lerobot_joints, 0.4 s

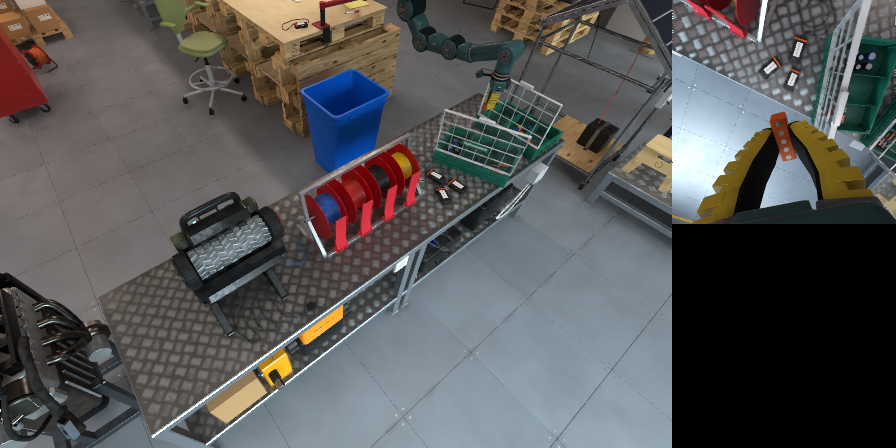R joints -5 44 40 32 0 -115 -37, 549 -11 569, 0 0 -100, -67 74 0, 13. Torso joints 639. Base. Camera 1224 -1389 1492, -49 37 -79, 61 79 0
{"j1.pos": -5.2, "j2.pos": 43.6, "j3.pos": 39.7, "j4.pos": 31.8, "j5.pos": -0.2, "j6.pos": -114.8, "j7.pos": -37.0, "grip.pos": 14, "t1.pos": 639.4, "forward.pos": 0.0, "left.pos": 0.0, "turn_left.pos": 0.0}

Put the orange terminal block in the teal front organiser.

{"j1.pos": -5.2, "j2.pos": 43.6, "j3.pos": 39.7, "j4.pos": 31.8, "j5.pos": -0.2, "j6.pos": -114.9, "j7.pos": -37.0, "grip.pos": 11, "t1.pos": 639.4, "forward.pos": 0.9, "left.pos": 120.8, "turn_left.pos": 0.0}
